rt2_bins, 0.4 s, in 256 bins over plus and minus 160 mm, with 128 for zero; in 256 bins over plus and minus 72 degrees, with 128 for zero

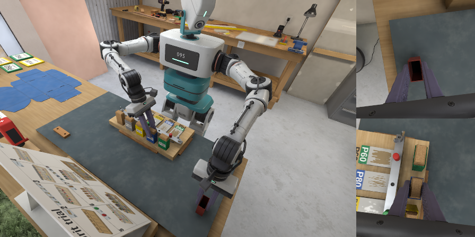R 493 75 940, 1 37 -93, 100 0 1, 27. L 635 413 910, 14 0 -99, 2 -100 0, 27. Base. Camera 923 427 1512, -67 -35 -65, -52 85 8

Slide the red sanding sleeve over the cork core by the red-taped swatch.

0 128 128 128 128 128 128 172 128 128 128 128 128 128 210 128 128 128
